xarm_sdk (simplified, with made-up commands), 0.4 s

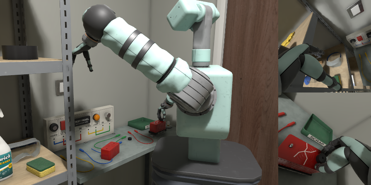R 209 -643 99, 0 1 -100, 65 -76 -1, 31, tips 13 18 104, 17 61 105, 4 61 105. L 487 -23 479, 0 0 -100, -100 0 0, 81, tips 13 10 103, 18 -89 104, 3 -90 105. Base. Camera 37 862 564, 21 -96 -18, -98 -22 2
right.set_servo_cartesian([209.5, -642.5, 98.9, -179.6, -0.3, 40.7])
right.set_gripper_position(322)
right.move_thumb(12.7, 17.6, 104.2)
right.move_index(17.5, 60.6, 105.0)
right.move_middle(3.8, 60.9, 105.0)
left.set_servo_cartesian([487.4, -22.7, 478.8, -179.9, 0.1, -90.0])
left.set_gripper_position(850)
left.move_thumb(12.7, 10.3, 103.3)
left.move_index(17.8, -89.0, 104.3)
left.move_middle(3.4, -89.5, 105.2)
base.move(0.0, 0.0, 0.0)

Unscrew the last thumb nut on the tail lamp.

right.set_servo_cartesian([211.2, -644.4, 100.1, -180.2, 0.0, -10.2])
right.set_gripper_position(325)
right.move_thumb(12.1, 17.1, 104.6)
right.move_index(17.5, 60.6, 104.9)
right.move_middle(3.7, 60.2, 104.9)
left.set_servo_cartesian([488.3, -21.9, 478.7, -180.0, 0.0, -90.0])
base.move(0.0, -0.1, 0.0)
